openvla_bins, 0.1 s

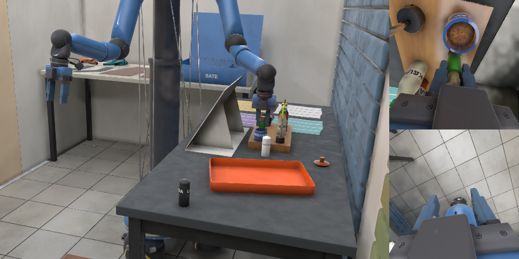R -520 -116 1563, -12 98 14, -86 -18 48, 60. L 288 -27 1760, 0 90 43, -97 -11 22, 27. Base. Camera 568, 4 -96 -29

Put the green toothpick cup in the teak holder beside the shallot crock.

128 128 128 128 128 128 163 128 130 128 128 128 128 57 128 128 128
